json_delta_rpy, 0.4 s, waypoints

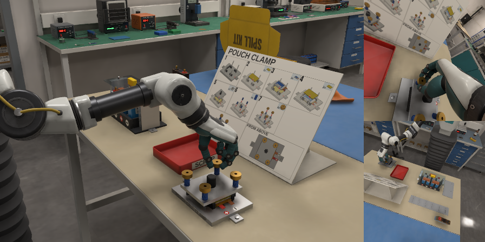R 541 -503 72, 0 -1 -100, 95 -32 0, 15, tips 18 31 124, 26 64 125, 6 57 124, -10 43 56, -22 42 51. Base. Camera 48 -1098 514, 50 77 -40, 83 -55 -1

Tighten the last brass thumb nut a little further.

{"arm": {"position": {"x": 2.0, "y": 4.2, "z": 0.2}, "rotation": {"roll": 0.1, "pitch": 0.0, "yaw": -4.0}, "grip": 0.00, "thumb": {"thumb_x": 5.8, "thumb_y": 32.3, "thumb_z": -14.1}, "index": {"index_x": -4.1, "index_y": -17.0, "index_z": -6.4}, "middle": {"middle_x": -0.9, "middle_y": -14.1, "middle_z": -7.0}, "ring": {"ring_x": -0.4, "ring_y": -0.4, "ring_z": -0.2}, "little": {"little_x": 0.6, "little_y": -0.4, "little_z": 0.6}}, "base": {"forward": 0.1, "left": 0.1, "turn_left": 0.0}}
